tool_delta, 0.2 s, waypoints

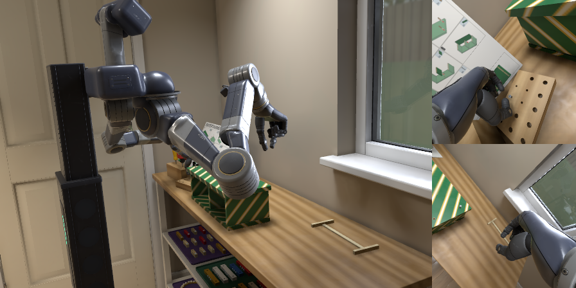R 145 239 1128, 0 100 0, 73 0 68, 7, tips 15 31 125, 15 62 125, 6 44 74, -10 40 66, -21 39 60. L -129 519 1817, 0 100 -1, -100 0 -5, 8, tips 18 -30 106, 18 -64 108, 6 -43 74, -10 -40 66, -21 -39 59. Base. Camera 1330, -1 20 98, 100 6 0

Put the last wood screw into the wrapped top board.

R500499500500500500501t500500500i501500500m500501500r500500500l501500499 L501500502500499500501t500500500i500500500m500500499r500500500l500500500 B500500500
